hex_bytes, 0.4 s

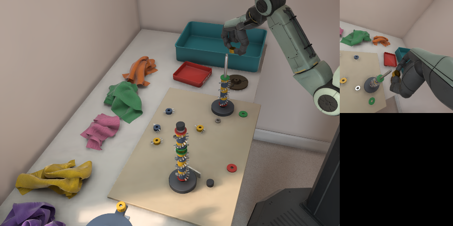R 201 663 1038, 0 100 -1, -49 1 87, 9, tips 22 36 128, 24 74 131, 8 54 76, -13 51 67. Camera 960, -3 68 73, 100 5 0

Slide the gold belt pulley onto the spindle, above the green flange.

87F87680C7B97E983AFFF800800800800800800800800800800800800
